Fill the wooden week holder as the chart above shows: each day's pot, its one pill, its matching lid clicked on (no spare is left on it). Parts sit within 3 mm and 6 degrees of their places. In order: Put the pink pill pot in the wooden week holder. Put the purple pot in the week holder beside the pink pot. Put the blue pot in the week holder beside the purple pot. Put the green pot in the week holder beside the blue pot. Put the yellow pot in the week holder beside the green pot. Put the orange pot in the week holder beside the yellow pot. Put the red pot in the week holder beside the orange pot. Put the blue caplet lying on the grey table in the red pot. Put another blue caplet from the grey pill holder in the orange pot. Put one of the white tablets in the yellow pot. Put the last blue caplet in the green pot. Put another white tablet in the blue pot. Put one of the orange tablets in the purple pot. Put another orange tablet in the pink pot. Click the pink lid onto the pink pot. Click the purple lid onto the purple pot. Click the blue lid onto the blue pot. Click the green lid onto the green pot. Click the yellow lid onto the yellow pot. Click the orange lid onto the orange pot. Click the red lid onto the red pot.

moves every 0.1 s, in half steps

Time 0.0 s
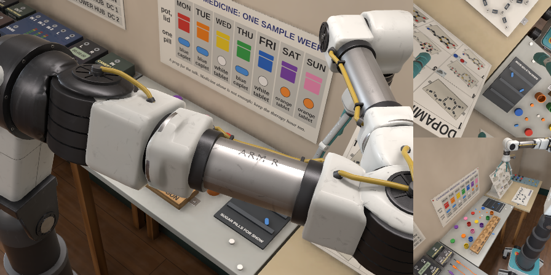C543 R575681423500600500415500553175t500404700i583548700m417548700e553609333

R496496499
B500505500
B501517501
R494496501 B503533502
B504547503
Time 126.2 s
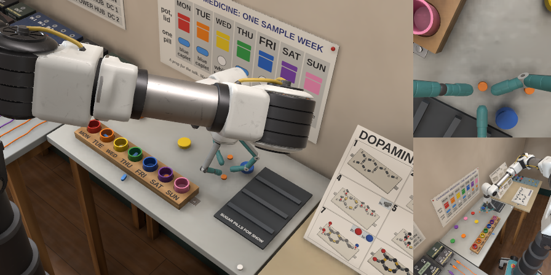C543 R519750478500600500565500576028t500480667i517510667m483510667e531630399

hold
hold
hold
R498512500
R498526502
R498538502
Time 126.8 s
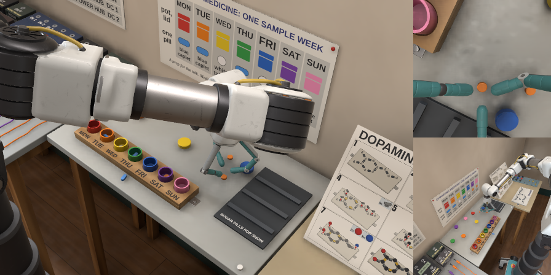C543 R519751478500600500565500576028t500480667i517510667m483510667e530631400

R498542500500502500500
R496536499
R496528499
R498516500502500500500
hold
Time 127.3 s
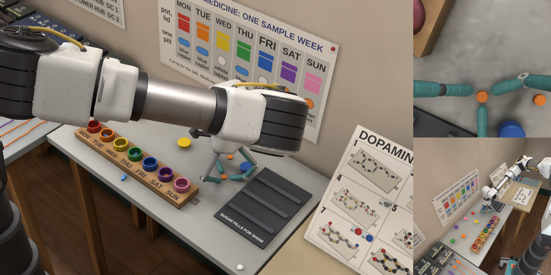C543 R519758478500600500565500576027t500480666i517510667m483510667e529635402

R498506500
Rt500499502
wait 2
Rt500503502i496498501m504498501
hold
Rt500503501i496498500
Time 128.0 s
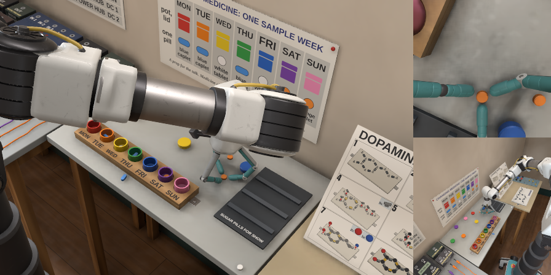C543 R519758478500600500565500576022t500483666i515509667m485509667e529635402

Rt500504501i496497500m504498500
Ri496497500m504498500
Rt500503501i496497500m504498500
Rt500498501i500500501m500500501
Rt500502499i496498498m503498498
Rt500506497i492496495m508496495
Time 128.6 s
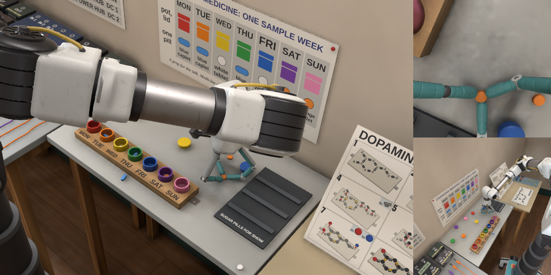C543 R519758478500600501565500576013t500486666i511506667m489506667e529635402

Rt500509496i489495494m510494494
R498498498t500507497i491495495
R498490498
R498478498
R498462500
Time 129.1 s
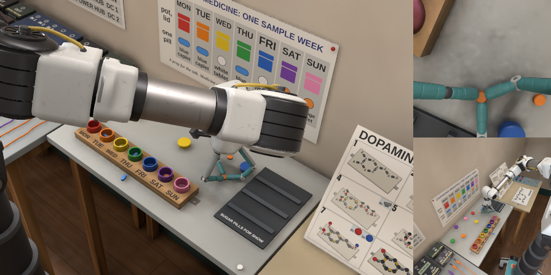C543 R519757478500600500565500576009t500489664i509505666m490505666e530634401

R485442493
R464422485e511464467
R435422469e510464461
R404440450
R384468440
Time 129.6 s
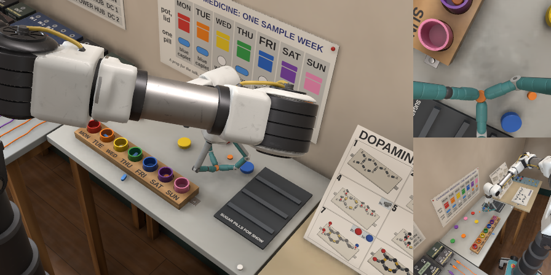C543 R512745474500600501565499576009t500489664i509505666m490505666e531629395

R372490436
R387506443
R416518459
R450522476
hold
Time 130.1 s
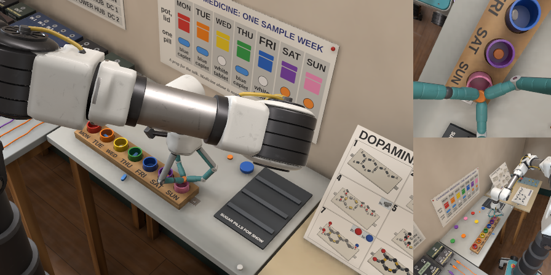C543 R493746464500600501565500576009t500489664i509505666m490505666e530633392

hold
Rt500505498i491496495m510496495
hold
hold
Rt500502499i495498498m505498498
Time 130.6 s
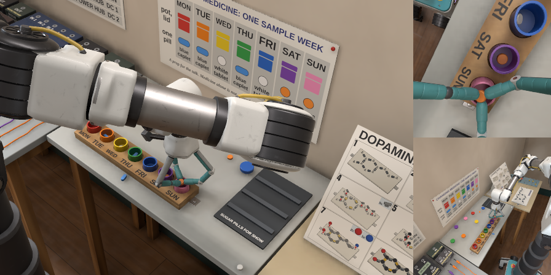C543 R492747464500600501565500576009t500489665i509505666m490505666e530633392

Rt500500499i499500500m500499500
Rt500499500i501500500m499500500
Rt500498500i502501500m498501500
Rt500498500m498502500
Rt500497500i503502500m497502500
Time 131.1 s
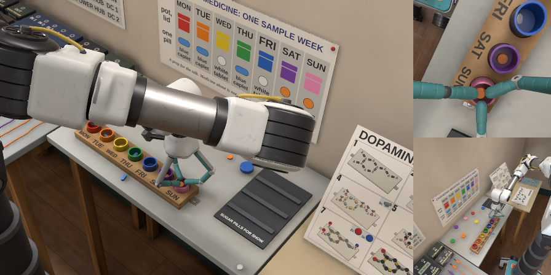C543 R492747464500600501565500576013t500487665i511506666m488506666e530633392

Rt500491501i509505500m492505500
Rt500489502i511507501m490506501
Rt500491502
hold
Rt500498501
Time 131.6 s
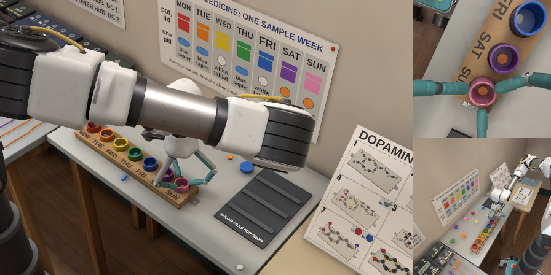C543 R492747464500600501565500576039t500474667i522513667m478513667e530633392

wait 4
R496496499
R496480499
R496454499
R498430500e507466485
R498416500498500500500e509458484
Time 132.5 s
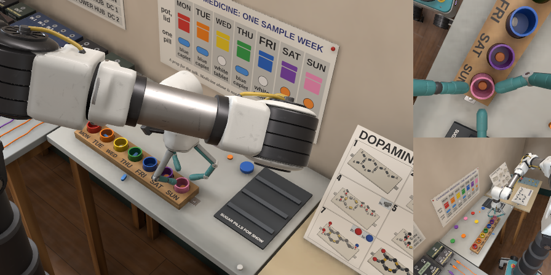C543 R492741464500600501565499576039t500474667i522513667m478513667e531631391

R498426500
R498450500
hold
R496490499
hold
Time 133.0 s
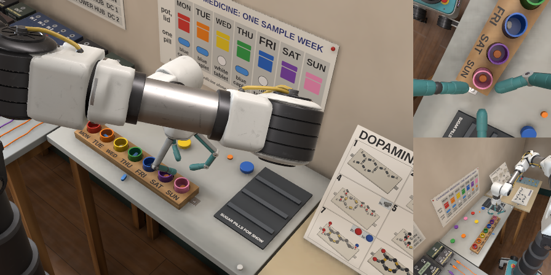C543 R492733464500600500565500576039t500474667i522513667m478513667e532627389

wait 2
Rt500497504i503502504m497502504
Rt500482518i515509518m485509518
Rt500457529i537521530m463521530
Rt500443526i545526527m455526527
Rt500454513i537521514m463522514
